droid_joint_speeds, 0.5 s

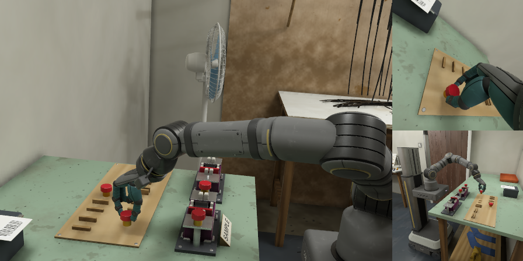R joints -62 56 -79 99 56 39 2, 570 10 53, 0 0 -100, 86 -51 0, 12, tips 12 22 104, 14 56 105, 5 37 57. Torso joints 437. Base. Camera 386 771 485, 6 -95 -30, -99 -8 6

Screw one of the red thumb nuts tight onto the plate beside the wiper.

[0.40, -0.93, 0.34, 0.18, 0.07, 0.01, -1.72, 1.00, 0.001, 0.002, -0.001, 0.000, 0.000, 0.000, 0.000, 0.000, -0.003, 0.001, 0.000, 0.000, 0.000]
